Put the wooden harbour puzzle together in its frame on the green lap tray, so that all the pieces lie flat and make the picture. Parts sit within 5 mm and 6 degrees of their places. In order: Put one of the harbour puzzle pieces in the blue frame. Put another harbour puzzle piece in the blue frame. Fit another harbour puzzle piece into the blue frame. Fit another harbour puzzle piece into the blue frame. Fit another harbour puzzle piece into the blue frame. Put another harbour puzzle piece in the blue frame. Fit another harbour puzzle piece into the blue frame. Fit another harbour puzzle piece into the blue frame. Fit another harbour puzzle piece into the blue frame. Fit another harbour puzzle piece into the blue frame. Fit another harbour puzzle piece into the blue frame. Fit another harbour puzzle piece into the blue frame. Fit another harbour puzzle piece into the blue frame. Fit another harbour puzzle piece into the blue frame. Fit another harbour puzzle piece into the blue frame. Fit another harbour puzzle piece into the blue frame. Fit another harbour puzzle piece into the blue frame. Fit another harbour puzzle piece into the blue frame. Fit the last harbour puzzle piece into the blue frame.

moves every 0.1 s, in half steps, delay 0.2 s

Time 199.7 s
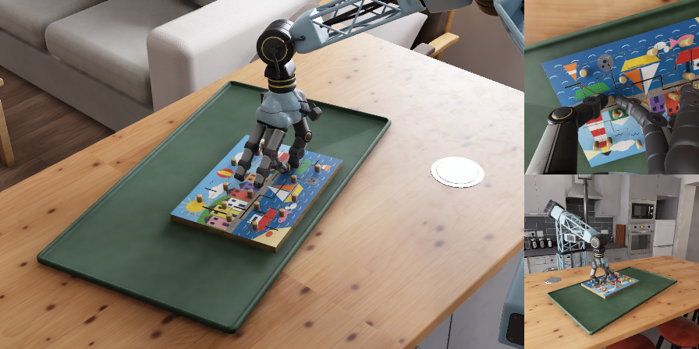C535 R510775653505599485428494431011t500482676i530616664m500516678r470616664e607659633

Rt500488500i500506495m500509500r500507494
Rt500488500
Rt500490500i500507494r500505496
Rr500504496
R500498500t500493501i500505496m500503500
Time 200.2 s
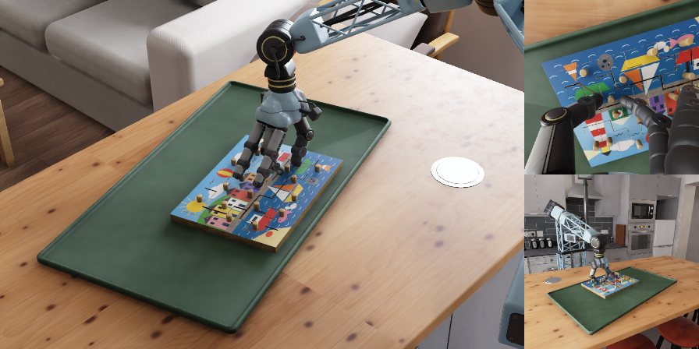C535 R510775653505599485428493431032t500470675i530619662m500526678r470621661e607659633

R502488497t500491501i500504496m500506500
R504476493t500491501i500503497m500509500
R510454488t500493500m500511500
R516438482t500493500m500512500
R524426473
